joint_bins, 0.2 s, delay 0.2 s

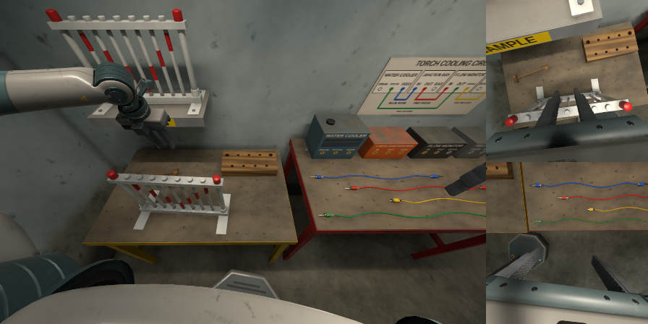R joints 6 101 4 116 105 -94 27, 411 -537 481, 0 0 -100, 0 -100 0, 128. L joints 113 68 -111 128 -96 79 -114, 520 361 409, 24 2 -97, 10 -100 0, 36. Torso joints 825. Base. Camera 130 11 827, 64 10 -76, 15 -99 0

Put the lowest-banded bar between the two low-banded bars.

done
